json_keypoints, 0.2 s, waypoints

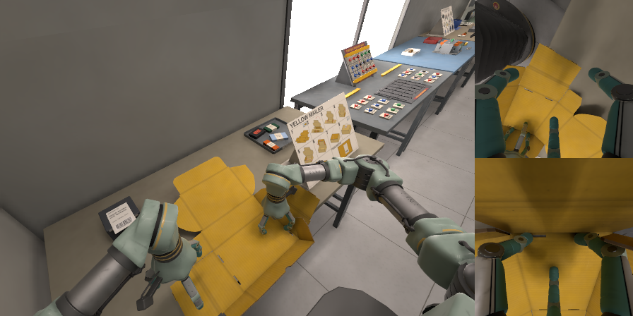R 485 -204 18, 0 1 -100, -87 50 0, 75, tips 0 -46 147, 39 23 147, -39 23 147. L 464 140 149, 0 0 -100, 50 87 0, 121, tips 0 68 147, 59 -34 146, -59 -34 147. Base. Camera 194 144 703, 63 -45 -64, -62 -78 -6
{"right": {"points": [485.1, -204.4, 138.0, 526.5, -227.5, 18.0, 444.3, -180.0, 18.0], "thumb": [0.0, -46.2, 146.9], "index": [38.5, 22.7, 146.6], "middle": [-39.4, 22.9, 147.0]}, "left": {"points": [463.5, 139.9, 269.3, 499.1, 200.9, 149.5, 428.7, 79.2, 149.1], "thumb": [0.0, 68.3, 146.8], "index": [58.9, -34.4, 146.3], "middle": [-59.4, -34.1, 146.6]}, "base": [0.0, 0.0, 0.000]}

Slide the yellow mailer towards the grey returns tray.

{"right": {"points": [485.0, -188.3, 139.6, 528.3, -217.8, 19.5, 442.3, -157.4, 19.6], "thumb": [0.0, -51.2, 146.9], "index": [48.5, 23.7, 147.6], "middle": [-43.4, 25.9, 147.0]}, "left": {"points": [464.0, 139.6, 269.1, 499.6, 200.8, 149.3, 429.1, 79.0, 148.8], "thumb": [0.0, 68.4, 146.8], "index": [59.1, -34.7, 146.3], "middle": [-59.1, -34.3, 146.5]}, "base": [0.1, 0.1, 0.000]}
